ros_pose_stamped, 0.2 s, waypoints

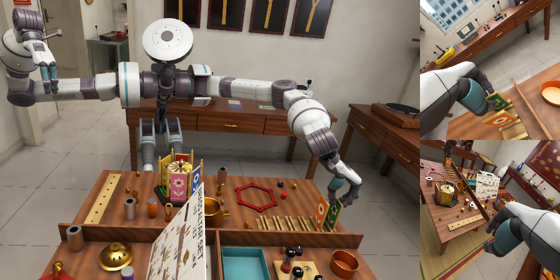R 422 -477 1154, 0 0 -100, 94 34 0, 24, tips 21 35 153, 30 80 155, 6 81 154. L 950 513 891, 0 0 -100, -21 -98 -1, 19, tips 21 -38 153, 30 -78 154, 6 -78 154. Base. Camera 1542 -189 1475, -85 28 -44, 27 96 8
right_pose: {position: {x: 0.4219, y: -0.4769, z: 1.1542}, orientation: {x: 0.575, y: 0.818, z: 0.000, w: 0.000}}
right_gripper: {position: 0.0244}
right_thumb: {thumb_x: 0.0211, thumb_y: 0.0353, thumb_z: 0.1532}
right_index: {index_x: 0.0303, index_y: 0.0797, index_z: 0.1546}
right_middle: {middle_x: 0.0062, middle_y: 0.0805, middle_z: 0.1540}
left_pose: {position: {x: 0.9502, y: 0.5127, z: 0.8915}, orientation: {x: -0.994, y: 0.107, z: -0.002, w: 0.002}}
left_gripper: {position: 0.0192}
left_thumb: {thumb_x: 0.0210, thumb_y: -0.0381, thumb_z: 0.1531}
left_index: {index_x: 0.0300, index_y: -0.0778, index_z: 0.1543}
left_middle: {middle_x: 0.0061, middle_y: -0.0777, middle_z: 0.1539}
base: {forward: 0.0000, left: 0.0000, turn_left: 0.000}

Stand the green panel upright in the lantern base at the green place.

right_pose: {position: {x: 0.4224, y: -0.4765, z: 1.1539}, orientation: {x: 0.575, y: 0.818, z: 0.000, w: 0.000}}
right_thumb: {thumb_x: 0.0218, thumb_y: 0.0348, thumb_z: 0.1529}
right_index: {index_x: 0.0302, index_y: 0.0795, index_z: 0.1544}
right_middle: {middle_x: 0.0062, middle_y: 0.0807, middle_z: 0.1541}
left_pose: {position: {x: 0.9503, y: 0.5129, z: 0.8913}, orientation: {x: -0.994, y: 0.107, z: -0.002, w: 0.002}}
left_gripper: {position: 0.0124}
left_thumb: {thumb_x: 0.0210, thumb_y: -0.0421, thumb_z: 0.1531}
left_index: {index_x: 0.0300, index_y: -0.0747, index_z: 0.1542}
left_middle: {middle_x: 0.0061, middle_y: -0.0737, middle_z: 0.1529}
base: {forward: 0.0000, left: 0.0002, turn_left: 0.000}
